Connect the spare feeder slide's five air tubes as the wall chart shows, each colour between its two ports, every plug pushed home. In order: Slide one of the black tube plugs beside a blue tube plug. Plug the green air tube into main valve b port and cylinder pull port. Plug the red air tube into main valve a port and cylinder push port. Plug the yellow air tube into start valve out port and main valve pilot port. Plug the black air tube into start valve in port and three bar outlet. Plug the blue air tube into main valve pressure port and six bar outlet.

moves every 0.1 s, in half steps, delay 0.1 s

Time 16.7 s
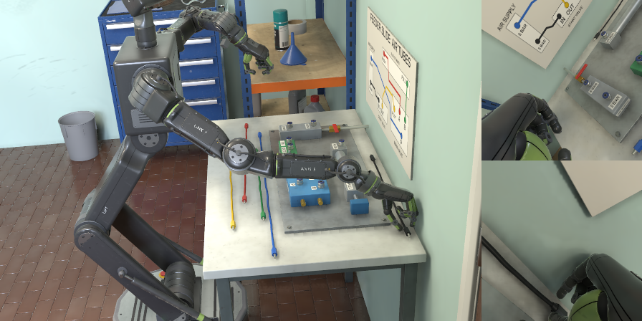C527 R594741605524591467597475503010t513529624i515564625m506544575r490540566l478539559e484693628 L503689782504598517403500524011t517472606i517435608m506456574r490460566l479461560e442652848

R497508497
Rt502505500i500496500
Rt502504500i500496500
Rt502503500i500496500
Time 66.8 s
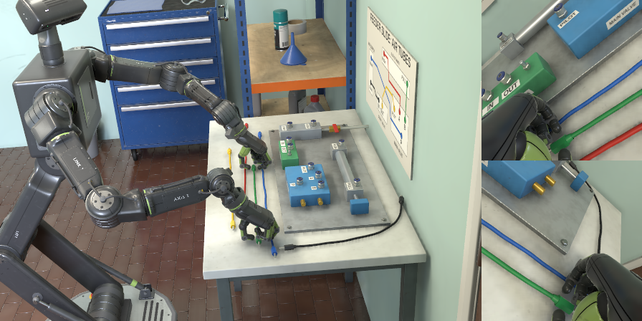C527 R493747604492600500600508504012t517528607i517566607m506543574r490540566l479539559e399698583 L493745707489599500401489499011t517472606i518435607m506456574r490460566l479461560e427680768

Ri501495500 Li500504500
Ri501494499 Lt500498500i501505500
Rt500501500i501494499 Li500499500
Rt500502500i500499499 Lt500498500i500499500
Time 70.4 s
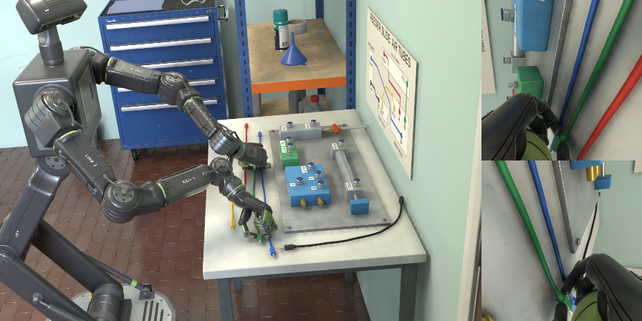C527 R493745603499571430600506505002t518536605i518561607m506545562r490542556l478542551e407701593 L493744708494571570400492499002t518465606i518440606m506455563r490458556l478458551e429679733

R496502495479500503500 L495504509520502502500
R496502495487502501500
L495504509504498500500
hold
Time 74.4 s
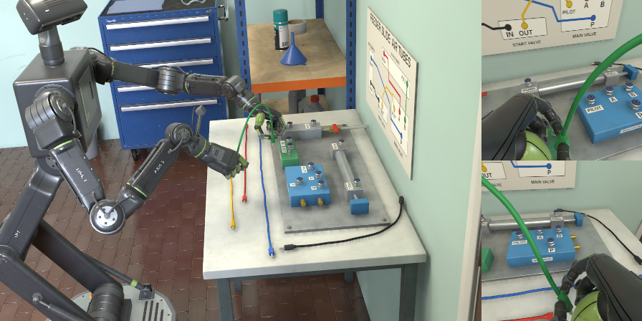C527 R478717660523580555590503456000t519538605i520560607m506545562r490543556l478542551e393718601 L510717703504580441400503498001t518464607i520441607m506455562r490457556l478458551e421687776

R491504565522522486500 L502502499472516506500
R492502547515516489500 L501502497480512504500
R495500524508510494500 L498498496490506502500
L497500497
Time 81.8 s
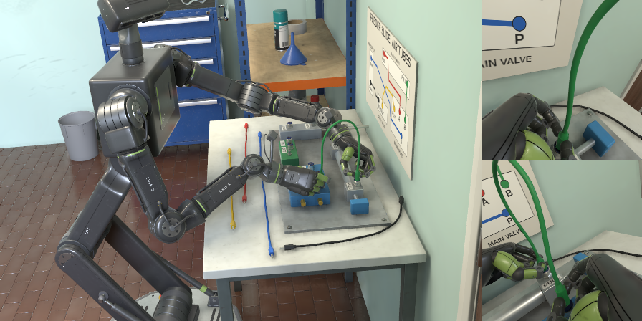C527 R542728653566552555568489428000t523540603i519561607m506545562r490543556l478542551e431730606 L568727647481569431404501528001t524464606i519441606m506455562r490457556l478458551e495694735

L495532502
hold
L495530502
R497520497 L496520502
R497510499 L496510502
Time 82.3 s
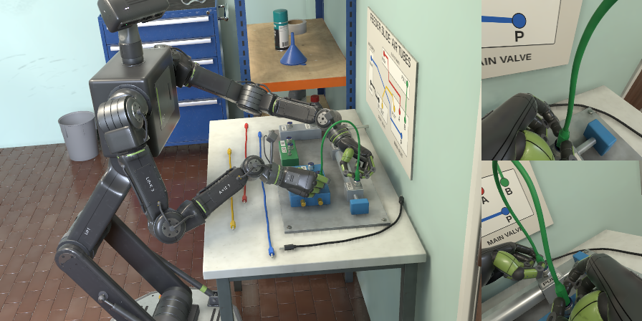C527 R542729653566552554569488428000t523540603i519561607m506545562r490543556l478542551e431730606 L568728647481570431404501528001t524464606i519441606m506455562r490457556l478458551e495694735

R497498499 L498498501t497478485i504520488
R498490501 L498488501
R498490501 L497488499
hold
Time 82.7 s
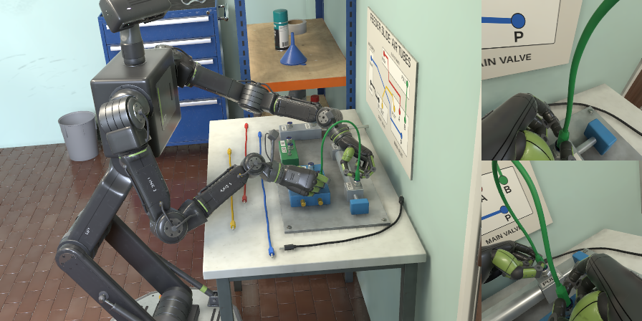C527 R542728653565554554568490428000t522539604i519561608m506545562r490543556l478542551e432730606 L568727647479571432404499528001t522464607i518441608m506455562r490457556l478458551e496693736

hold
hold
R497496499t500509495i502488494 L497494499t499488493i502511494
R497500499t501500500i500499500 L498498501t501500500i500501500
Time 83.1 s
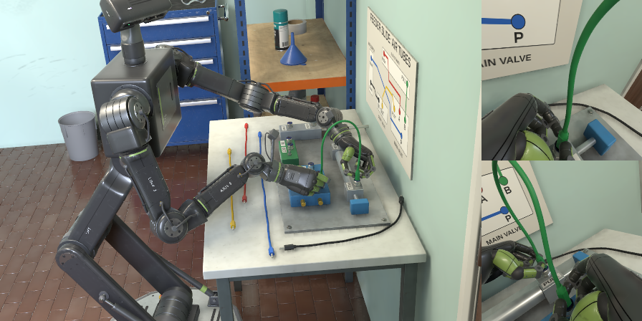C527 R542728653565553554568490428000t521540604i518561608m506545562r490543556l478542551e432730606 L568727647479570432404499528001t521464607i518441608m506455562r490457556l478458551e496693736

Rt501498500i500502500 Lt501502500i500498500
Rt501496502i500504500 Lt501505501i500496500
Rt499493502i500505499m500499503r500499502l500499501 Lt499507500i499493499m500501503r500501502l500501501
Rt497491502i499504499m500499506r500499504l501497503 Lt497506500m500502507r500502504l501503503
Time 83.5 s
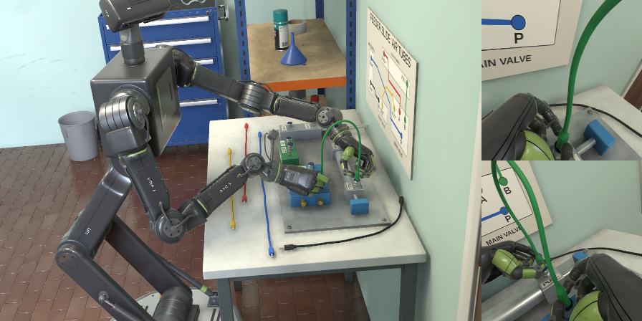C527 R542728653565553554568490428004t522536605i518564608m506545563r490543556l478542551e432730606 L568727647479570432404499528006t522468607i518438608m506455563r490457556l478458551e496693736

Rt496494501i499501499l500498505 Lt496502499i499497500m500502507r500501503l500502505
Rt497497500m500500506r500499506 Lm500500506r500501506l500501503
Ri500499500m500500506l500500502 Li500501500m500499505l500500502
Rr500499505l501500502 Lr500501505l500500502
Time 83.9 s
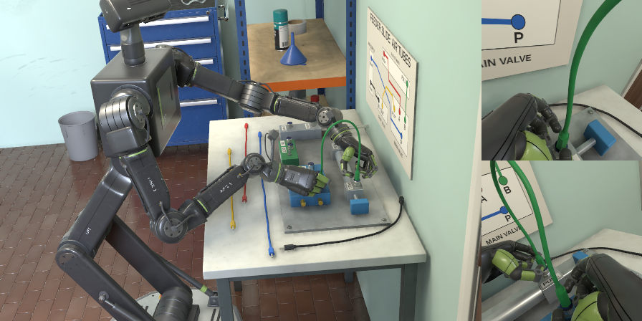C527 R542728653565553554568490428012t518529607i517566607m506544570r490541562l478539556e432730606 L568727647479570432404499528011t518472607i517434608m506457571r490459562l478461555e496693736

R497496499r500500502 L497498503t499500500r500500502
R491484495m500500501r500500502l501500502 L503494516r500500502l500500502
R483470490l500500502 L507488532m500500501e504490520
R470464500 L509474542l501500502
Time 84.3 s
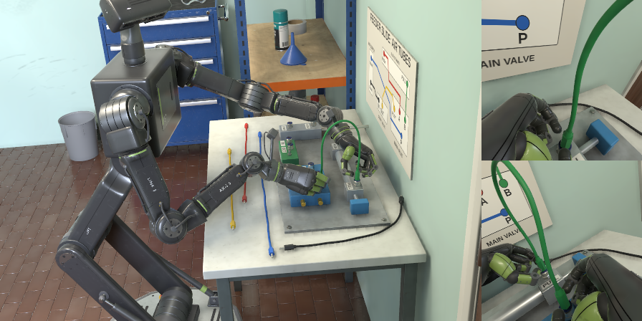C527 R541726652565553554568490428012t518528606i518566608m506544574r490540566l479539558e432730606 L569727649479570432404499528011t517471607i517435608m506456574r490460566l478461558e496693737

R455462511l500500501e487502495 L507464547
R433458505e472502486 L496462565506500499500
R413456490496498502500e458502473 L486468587515498500500
R399458488491492504500e458498464 L476482604522494499500
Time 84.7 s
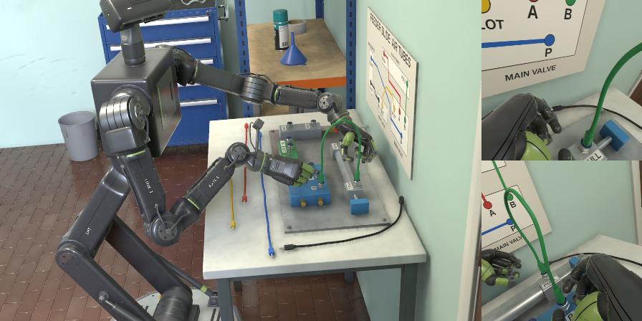C527 R530718652565553554568490428012t518528606i518566608m506544574r490540566l478539559e428730604 L570720662480573434404498528011t517471607i517435608m506456574r490460566l479461559e496690746

R394462492484486509500e468494457 L468496612525494498500
R398466492477480517500e490486452 L465504616528494499500
R420474491475480518500e507484460 L468504606526496500500
R458486494485486511500 L479502566516498502500
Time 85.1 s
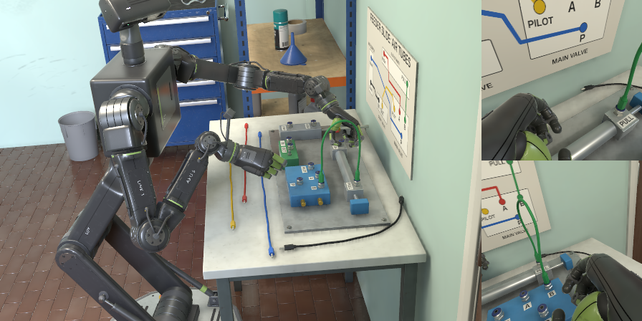C527 R508710650554565553577487437012t518528606i518566608m506544574r490540566l478539559e421729595 L564720687485584448403496522011t517472607i517435608m506456574r490460566l479461559e491685766

hold
R499500498
L498498496502500499500
hold
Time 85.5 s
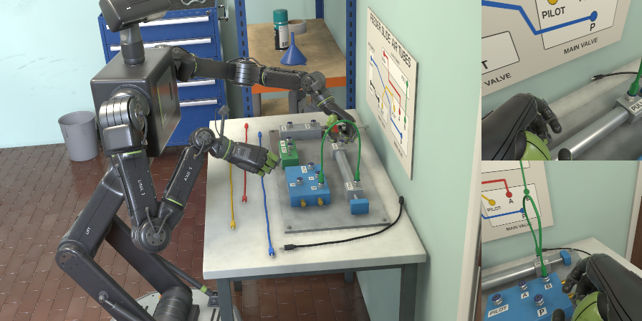C527 R504710650550569552579488441012t518528606i518566608m506544574r490540566l478539559e422727592 L563720693484586452402494521011t517472607i517435608m506456574r490460566l479461559e488683772

hold
hold
L500498500
B497501500
B490504500
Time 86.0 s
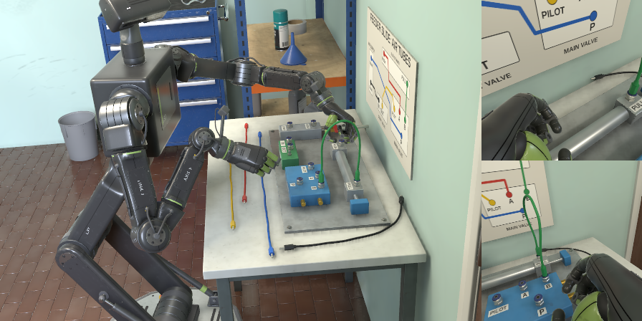C527 R504710650550569552579487441012t518528606i518566608m506544574r490540566l478539559e422727592 L563720693485587453402494521011t517472607i517435608m506456574r490460566l479461559e488683772

R496496500 B479509500
B468513499
B458517499
B450520499
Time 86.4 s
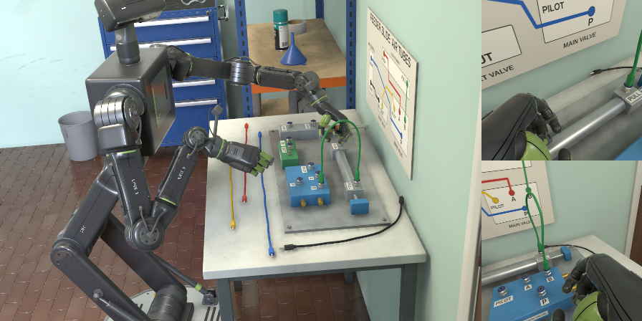C527 R497710653550569552579488441012t518528606i518566608m506544574r490540566l478539559e414727597 L556721696484587453402494521011t517472607i517435608m506456574r490460566l479461559e480683777

B444522500
B442523499
B440524499
L499498498 B441524499
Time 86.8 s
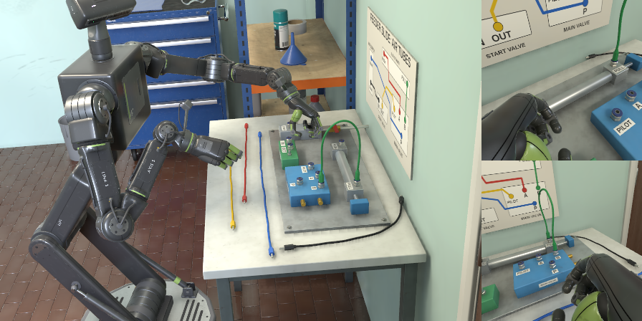C527 R475710667550569552579487440012t518528606i518566608m506544574r490540566l478539559e392727609 L533720710484587453402494521011t517472607i517435608m506456574r490460566l479461559e459683789

B444522500
B450520499
B457517499
B466514499
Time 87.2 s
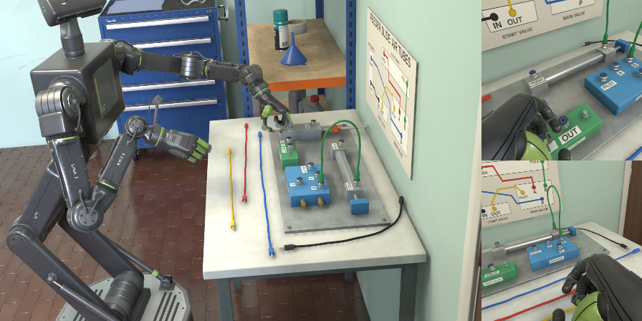C527 R452710680550569552579487440012t518528606i518566608m506544574r490540566l478539559e370727623 L510720723485587453402494521011t517472607i517435608m506456574r490460566l479461559e437683802

R503502497500500500500 B476510500
R503502497 B487505500
hold
hold
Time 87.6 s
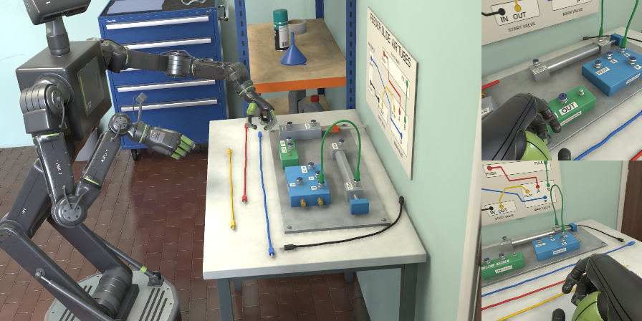C527 R441710687551569551579487440012t518528606i518566608m506544574r490540566l478539559e359727629 L500720729485587452402495521011t517472607i517435608m506456574r490460566l479461559e427683808

hold
hold
hold
hold
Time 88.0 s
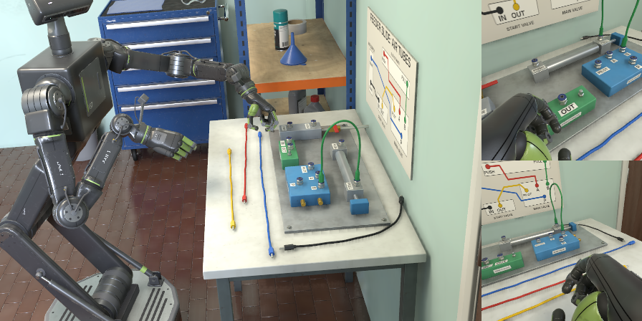C527 R442710686550569552579487440012t518528606i518566608m506544574r490540566l478539559e359727629 L501721728484587453403494522011t517472607i517435608m506456574r490460566l479461559e427683808

hold
hold
hold
hold
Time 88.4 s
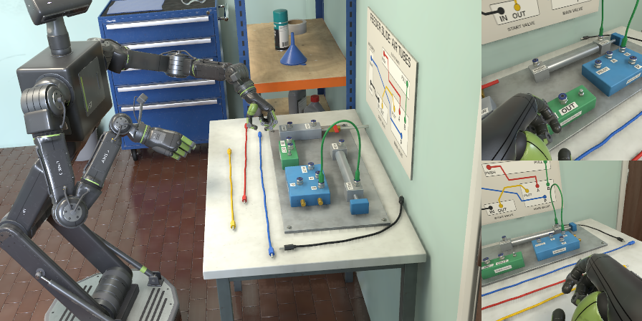C527 R442710686550569552579487440012t518528606i518566608m506544574r490540566l478539559e359727629 L501720729484587453403494522011t517472607i517435608m506456574r490460566l479461559e427683808

R509506492493494505500 L491502519504498500500
R525514482486488508500 L484506544511498500500
R543524473480482513500 L478514571517496499500
R554532468473478518500 L475518587519494498500
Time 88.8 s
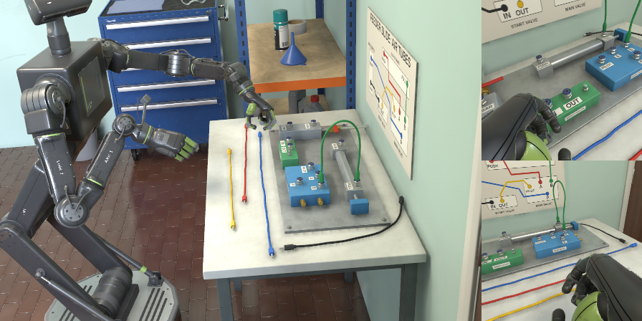C527 R445712684546573550582487444012t518528606i518566608m506544574r490540566l478539559e362726626 L499721733485588456402493520011t517472607i517435608m506456574r490460566l479461559e425682811

R562534462469476520500 L470522601523494499500
R566538460468472521500 L466522607526494500500
R567540460467472523500 L467522608526494500500
R567540458467472523500 L467524608526492500500
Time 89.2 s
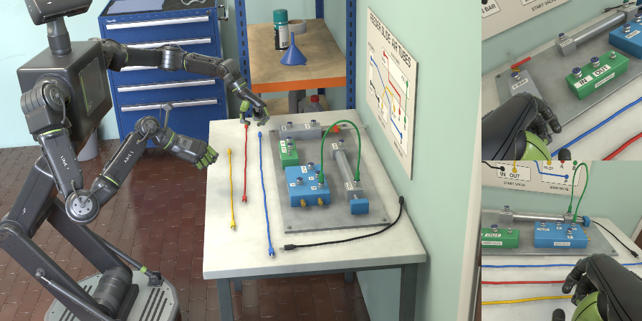C527 R457721676526589538592489463012t518528606i518566608m506544574r490540566l478539559e374717618 L494727755488595471401492514011t517472607i517435608m506456574r490460566l479461559e416679823

R566540460467472523500 L468524608525492498500e454474544
R563540464468472521500 L469522603523494499500
R556536469470476517500 L473518593522494499500
R546530471476480515500 L473516579520496500500
